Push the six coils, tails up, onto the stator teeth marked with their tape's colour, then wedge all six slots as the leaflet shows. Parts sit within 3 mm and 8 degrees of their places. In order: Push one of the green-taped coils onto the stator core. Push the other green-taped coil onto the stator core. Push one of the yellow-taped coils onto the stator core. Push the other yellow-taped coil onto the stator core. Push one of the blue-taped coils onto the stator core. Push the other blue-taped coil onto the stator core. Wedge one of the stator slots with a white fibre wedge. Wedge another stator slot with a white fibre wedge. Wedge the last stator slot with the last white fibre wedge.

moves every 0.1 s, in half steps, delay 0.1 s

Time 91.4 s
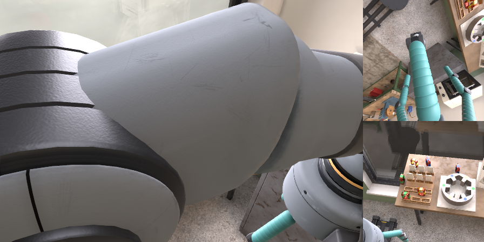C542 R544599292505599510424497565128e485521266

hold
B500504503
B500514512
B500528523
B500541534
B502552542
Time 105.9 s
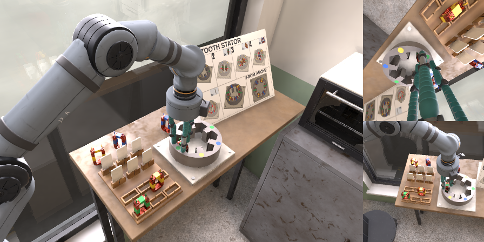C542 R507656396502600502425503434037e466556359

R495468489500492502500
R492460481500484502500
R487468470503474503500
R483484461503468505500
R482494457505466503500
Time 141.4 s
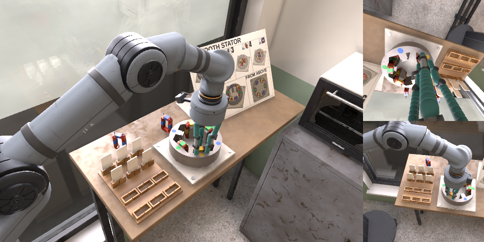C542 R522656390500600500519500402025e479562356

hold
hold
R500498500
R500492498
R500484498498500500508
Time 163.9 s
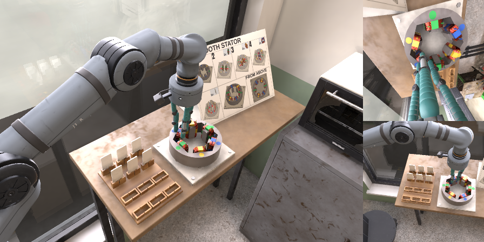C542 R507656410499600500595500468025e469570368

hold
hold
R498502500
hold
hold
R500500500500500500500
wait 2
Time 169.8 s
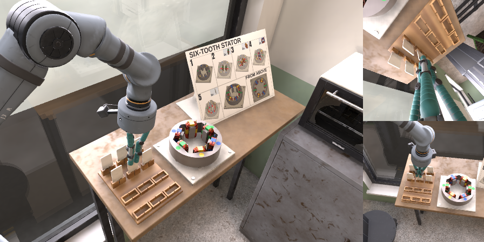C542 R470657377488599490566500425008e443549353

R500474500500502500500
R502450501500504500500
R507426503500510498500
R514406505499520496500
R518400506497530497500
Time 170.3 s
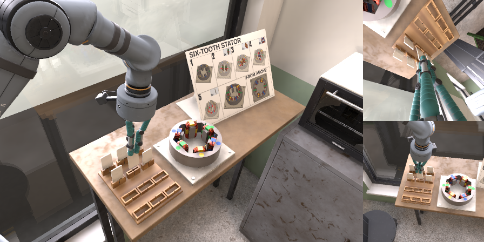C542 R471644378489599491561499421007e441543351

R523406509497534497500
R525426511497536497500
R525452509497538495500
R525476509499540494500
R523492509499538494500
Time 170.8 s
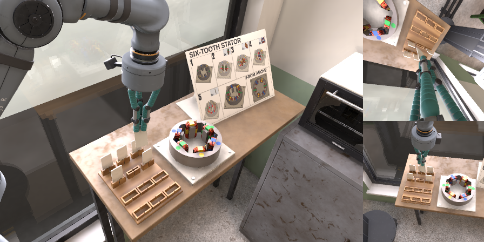C542 R477624380491599492532496405007e440537347

R525498509499538494500
R525500511501538494500
R525500511501538496500
R525500509501538496500
R525500509501536494500e507514504
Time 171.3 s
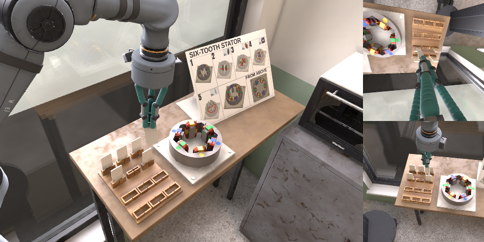C542 R483623383493600495496494400007e444539348

R523502509501536494500e505516505
R521500510501538496500
R523500509501538496500
R527500508501538496500
R525500509501538496500
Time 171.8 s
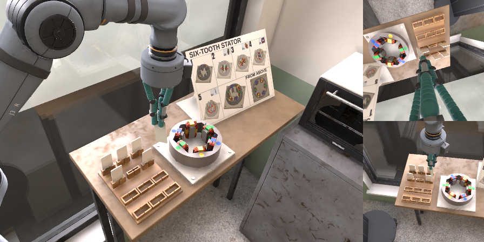C542 R490624385496600497462496408007e447542350

R523500509503536495500
R523500509503536495500
R523500509501538496500
R525500509501538498500
R525502511503538497500
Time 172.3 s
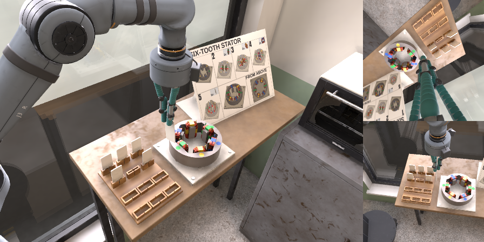C542 R496624387499600499432499427007e450545351

R525500509503538497500
R525500509503538495500
R523500509503536497500
R523500509503536497500
R525500509503538497500
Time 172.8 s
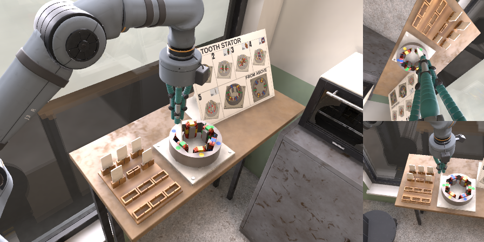C542 R502624390502600502411502455007e454548352

R525500509503538497500
R523500509504536499500
R523500509504536499500
R525500509503538497500
R525500509503538497500e514518507
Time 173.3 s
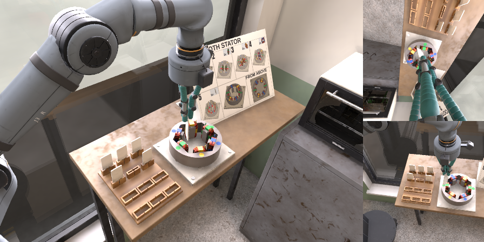C542 R509624392504600504401505490007e459551353

R523500511506538499500e514520505
R523500509506538499500e516520507
R525500509504536499500e515516505
R525500509504536499500
R525500509506538499500
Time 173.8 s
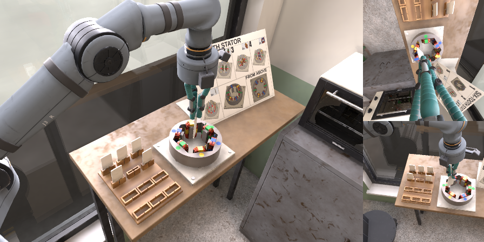C542 R515624394507600506403505525007e463556355

R523500509506538501500
R523500509506538501500
R525510511506536499500
R525528509506536499500
R521544510506536501500
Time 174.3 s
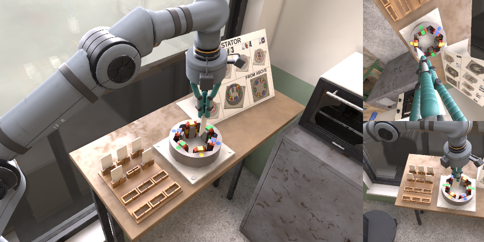C542 R522625397510599508418503557007e468560356

R521556510506534501500
R516554507506526499500
R511536504504514499500
R504516501502506500500
hold
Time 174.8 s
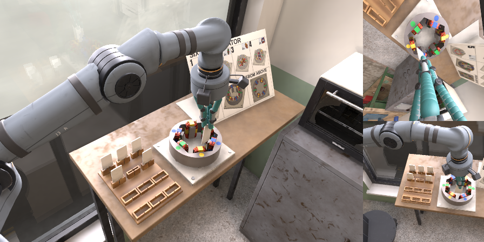C542 R526637398511599510434500575007e470569357

R500502500
hold
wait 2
R500506500
R500512500
R500514502
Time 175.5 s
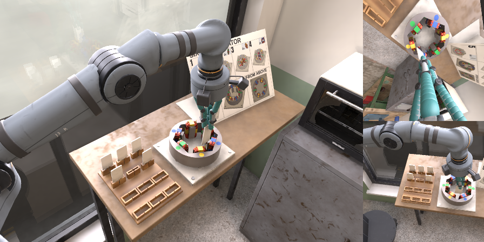C542 R526638398511599510434500575007e470570357

R500510502
R502506500
R503504495
R506502492
R506502492
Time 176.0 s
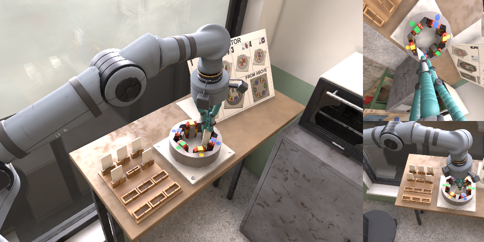C542 R527640398511599510434500575007e470571357

R501504498
R496504501
R493504504
R491506506
R497510503
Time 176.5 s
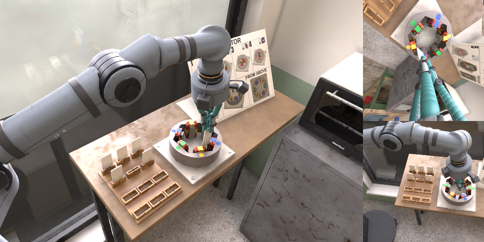C542 R527640398512599510434500575007e469571357

R502508500
hold
hold
R500500500
hold
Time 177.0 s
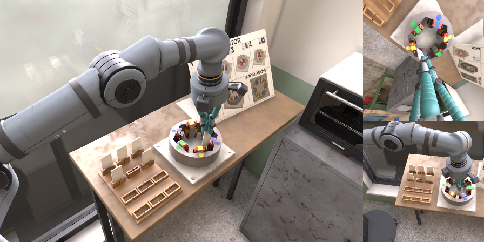C542 R527642398511599510434500575007e469572357

hold
R500502500
R500506500
R500518500
R500530500
R500540500
R498544500500500498500e495532503
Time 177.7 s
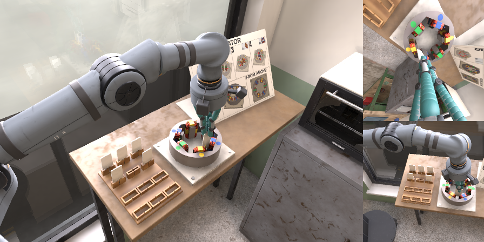C542 R527646398511599510434500575007e470574357

R498542500e492534502
R498534500
R500520500
R500512500
R500504500
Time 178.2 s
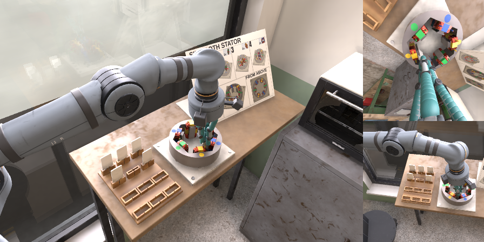C542 R527655398512599510434501575007e469581358

hold
hold
R500504500498500500511
hold
R500502500
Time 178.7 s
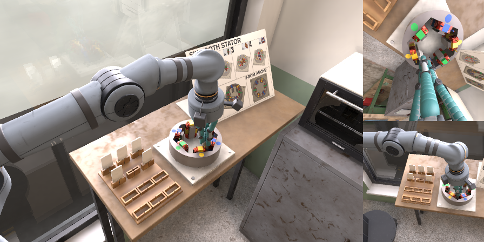C542 R526655398512599510434501575010e468581358

hold
R500494500
R500488500
R498476500500500500509
R492464500499500502500
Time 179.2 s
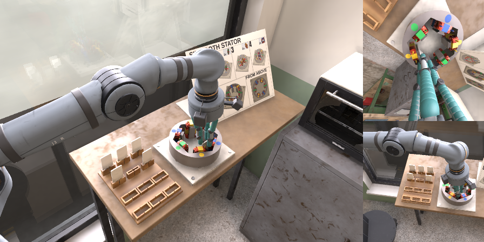C542 R526655398512599509434501575018e469581358

R477462497496500507500
R456474496491500512500
R431488496484500518500
R408498495479500523500
R398500493475500526500
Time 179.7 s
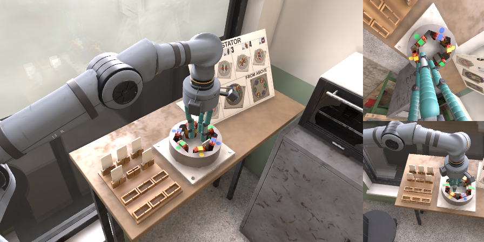C542 R517647397504600503434500575028e467574360

R393500492476500528500
R391498493474500529500
R391500491474500529500
R393500492474500529500
R393498492476502528500
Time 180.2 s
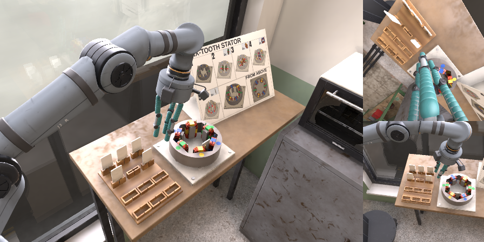C542 R489647396480596481434501575028e463571368

R404498492478502528500
R418500492481500523500
R443500495486500518500
R469500497492500510500
R489500498
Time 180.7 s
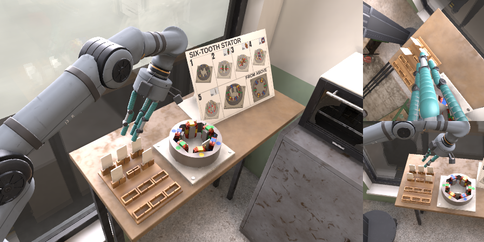C542 R466647395461585464434501575028e461574374

hold
R498500500
hold
hold
hold
R500502500500500502500
